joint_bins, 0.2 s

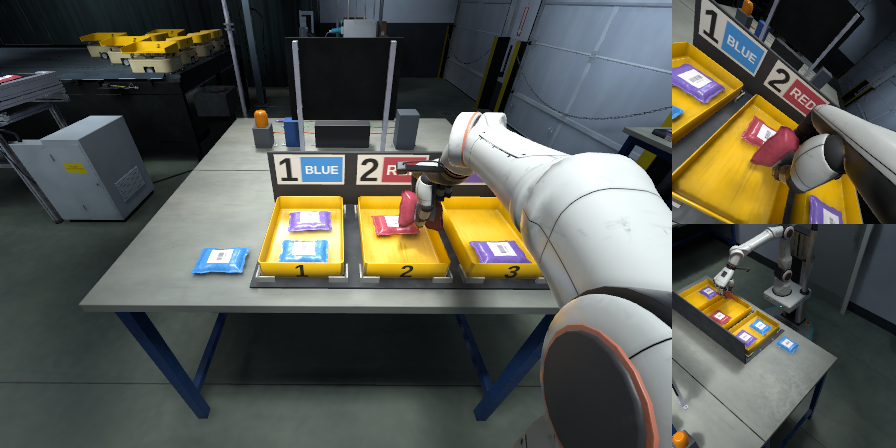R joints 10 -5 106 -4 48 -27, 614 -53 134, 2 -2 -100, 100 0 2, 0, tips 22 50 176, 24 74 177, 9 65 89, -14 61 79, -31 59 72. Torso joints 339. Base. Head 0 38. Camera 27 156 568, 79 0 -61, 0 -100 0

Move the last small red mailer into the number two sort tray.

115 122 152 124 105 151 0 128 126 129 127 130 129 128 128 128 128 128 128 128 128 128 128 128 128 128 128 128
